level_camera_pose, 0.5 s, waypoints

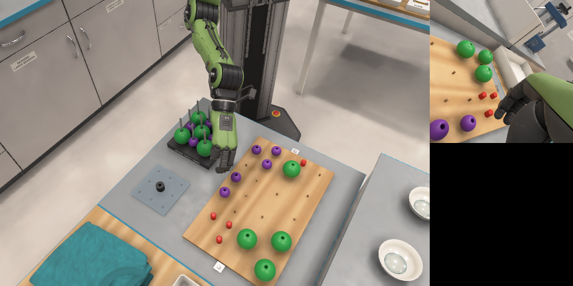R 10 740 521, -25 95 -19, 16 -15 -98, 38, tips 15 20 125, 24 73 126, 7 73 125, -10 40 66. Base. Camera 843, 0 79 62, 100 0 0
R503685380475595481516485402038t500500500i500500500m500500500r500500500 B500500500

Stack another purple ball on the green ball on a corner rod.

R506699369474594480524486404038r500500499 B500500501
